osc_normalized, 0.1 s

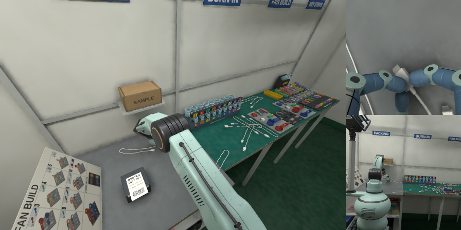R 639 -61 26, 11 -49 -86, -19 84 -51, 10, tips 0 -5 130, 16 7 131, -15 7 131. Base. Camera 50 169 731, 71 -38 -59, -47 -88 0

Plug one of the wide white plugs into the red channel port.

[-0.050, -0.061, 0.002, 0.000, -0.002, 0.045, 1.00, 0.000, 0.000, 0.000, 0.000, 0.000, 0.000, 0.001, -0.002, -0.006, 0.000, 0.000, 0.000]
